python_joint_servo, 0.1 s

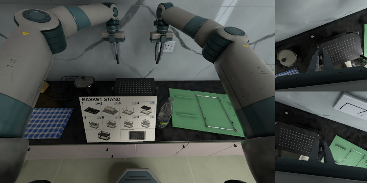R joints 100 12 -88 46 93 -99 24, 792 -131 1181, 0 -2 -100, 17 -98 2, 16. L joints 107 11 -110 45 114 -90 21, 794 153 1179, 0 -2 -100, -18 -98 2, 16. Torso joints 798. Base. Head 0 46. Camera 141 16 1523, 69 -1 -72, 0 -100 1
right.servo_j([1.739, 0.216, -1.532, 0.801, 1.625, -1.736, 0.417])
right.gripper.move(0.016)
left.servo_j([1.871, 0.195, -1.924, 0.788, 1.989, -1.567, 0.363])
left.gripper.move(0.016)
torso.move(0.798)
base.move(0.000, 0.000, 0.000)
head.move(0.000, 0.801)

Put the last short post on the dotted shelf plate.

right.servo_j([1.734, 0.235, -1.527, 0.806, 1.629, -1.731, 0.407])
right.gripper.move(0.000)
left.servo_j([1.870, 0.169, -1.928, 0.768, 1.986, -1.575, 0.366])
left.gripper.move(0.000)
base.move(-0.002, 0.019, 0.025)
head.move(-0.003, 0.801)
